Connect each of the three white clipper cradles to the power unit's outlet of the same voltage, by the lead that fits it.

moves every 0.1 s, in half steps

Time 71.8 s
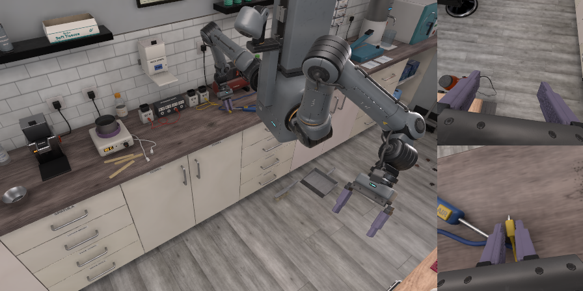C541 R517759636526586457415500448020e491631625 L589667359450574455445514582094e568576416

R499506498
R500502500
hold
R500500500500500500480
hold
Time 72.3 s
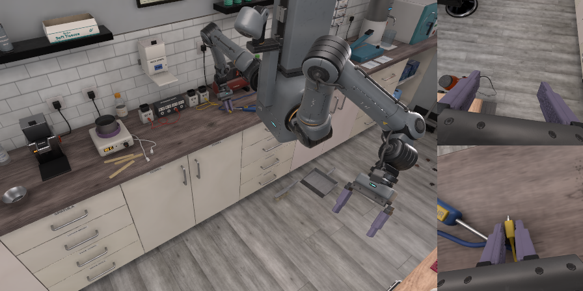C541 R517760636526586457415500448020e491631625 L589667359450574455445514582094e568576416

hold
hold
hold
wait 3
R499492498501500497500
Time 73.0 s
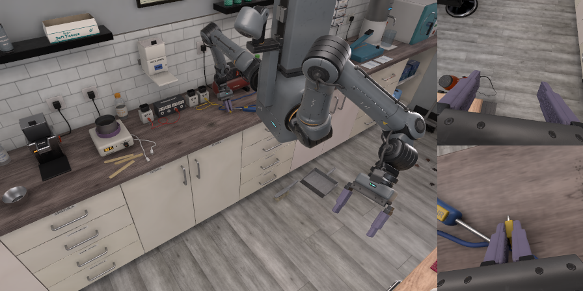C541 R517760635526586457415500448012e491631625 L589667359450574455445514582094e568576416

R495482498502500495500
R483474494505502483500
R471468489507504468500
R451470484510512452500
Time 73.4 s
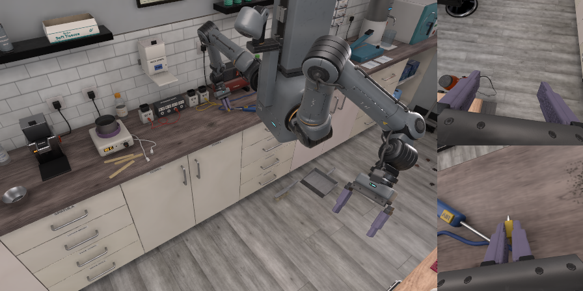C541 R513755634537584459415513450012e487628619 L589667359450574455445514582094e568576416

R434474477510524445500
R410480469504542458500
R390484466501560478500
R388490466500570494500
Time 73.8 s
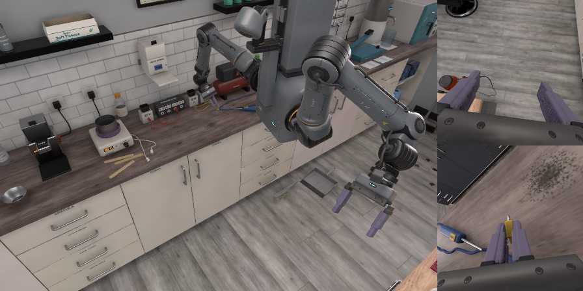C541 R494750628547572448412541477012e488630622 L589667359450574455445514583094e568576416

R393496469499574504500
R405500473500574511500e583510563
R415502476502574512500e572504546
R420504480505576513500e564498534
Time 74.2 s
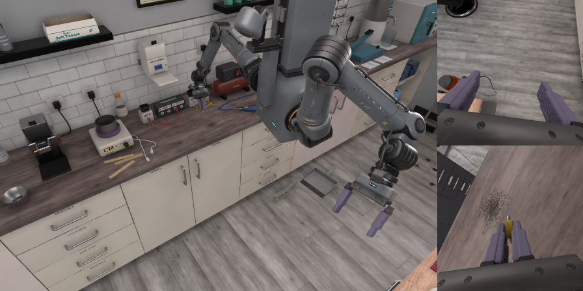C541 R472749623509574433411537528012e506631635 L589667359450574455445514583094e568576416

R425504482507576514500
R432502484511576513500
R437502485512578510500
R441502490514578508500e527480505
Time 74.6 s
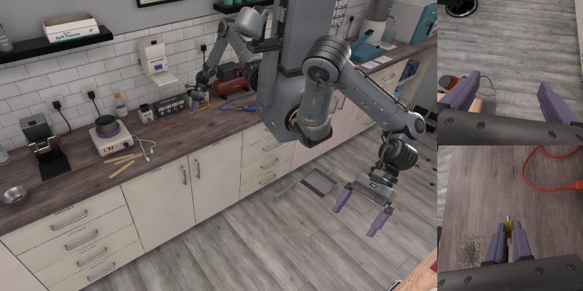C541 R457750619466577446440526575012e515628638 L589667359450574455445514582094e568576416

R445502490515576505500
R450504491515576501500
R452504492515576499500
R454504496515576499500
